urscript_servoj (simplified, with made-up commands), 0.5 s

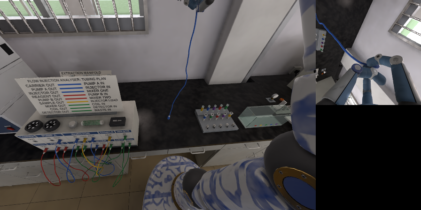R joints -27 -13 -16 62 -11 80 6, 443 -2 701, 78 0 -62, 62 -1 78, 14, tips 0 29 102, 8 0 128, -8 0 128. Torso joints 543. Base. Head -5 47. Camera 19 144 747, 68 -6 -73, -9 -100 0
servoj([-0.4730, -0.2281, -0.2874, 1.0753, -0.1966, 1.3919, 0.1125])
rq_move(230)
set_thumb([0.000, 0.029, 0.102])
set_index([0.008, 0.000, 0.128])
set_middle([-0.008, 0.000, 0.128])
set_torso([0.543])
set_base([0.000, 0.000, 0.0000])
set_head([-0.0864, 0.8211])

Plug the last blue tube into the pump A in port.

rq_move(231)
set_index([-0.008, 0.000, 0.117])
set_middle([0.007, -0.001, 0.116])
